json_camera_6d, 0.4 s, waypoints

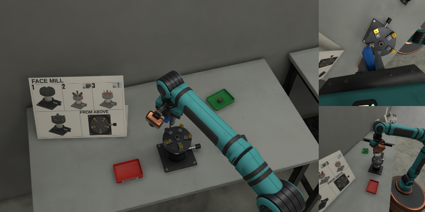R 44 62 1567, 2 63 78, 85 41 -34, 15. Camera 2374, -2 -62 -78
{"arm": {"position": [0.044, 0.062, 1.567], "rotation": [0.533, -0.665, 0.523, 0.846, 0.407, -0.344], "gripper": 0.015}}

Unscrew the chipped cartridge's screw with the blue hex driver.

{"arm": {"position": [0.044, 0.062, 1.568], "rotation": [-0.229, -0.756, 0.613, 0.973, -0.188, 0.131], "gripper": 0.000}}
